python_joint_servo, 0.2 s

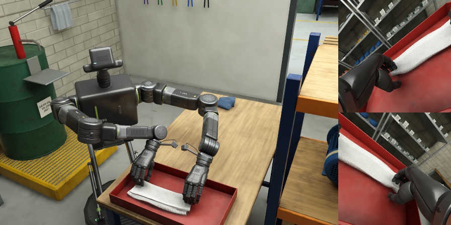R joints 107 -15 -108 82 -113 115 -39, 483 64 26, 18 -21 -96, 63 -72 28, 36, tips 15 22 124, 21 73 126, 4 73 125, -13 73 122, -28 76 110. L joints 92 50 -89 79 113 -36 -35, 649 210 27, 19 -21 -96, -63 72 -28, 37, tips 15 -21 124, 21 -73 126, 4 -73 125, -13 -74 121, -27 -76 109. Torso joints 176. Base. Camera 1490 -133 953, -82 27 -50, 34 94 -5
right.servo_j([1.861, -0.260, -1.878, 1.431, -1.964, 2.010, -0.679])
right.gripper.move(0.036)
right.move_thumb(0.015, 0.022, 0.124)
right.move_index(0.021, 0.073, 0.126)
right.move_middle(0.004, 0.073, 0.125)
right.move_ring(-0.013, 0.073, 0.122)
right.move_little(-0.028, 0.076, 0.110)
left.servo_j([1.613, 0.876, -1.550, 1.379, 1.974, -0.629, -0.604])
left.gripper.move(0.037)
left.move_thumb(0.015, -0.021, 0.124)
left.move_index(0.021, -0.073, 0.126)
left.move_middle(0.004, -0.073, 0.125)
left.move_ring(-0.013, -0.074, 0.121)
left.move_little(-0.027, -0.076, 0.109)
torso.move(0.176)
base.move(0.000, 0.000, 0.000)

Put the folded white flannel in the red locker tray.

right.servo_j([1.862, -0.259, -1.872, 1.435, -1.962, 2.009, -0.676])
right.gripper.move(0.041)
right.move_thumb(0.015, 0.018, 0.124)
right.move_index(0.021, 0.074, 0.126)
right.move_middle(0.004, 0.074, 0.125)
right.move_ring(-0.013, 0.074, 0.122)
right.move_little(-0.028, 0.077, 0.110)
left.servo_j([1.629, 0.879, -1.568, 1.382, 1.981, -0.630, -0.600])
left.gripper.move(0.040)
left.move_thumb(0.015, -0.019, 0.125)
left.move_index(0.021, -0.074, 0.126)
left.move_middle(0.004, -0.074, 0.125)
left.move_ring(-0.013, -0.075, 0.121)
left.move_little(-0.027, -0.077, 0.109)
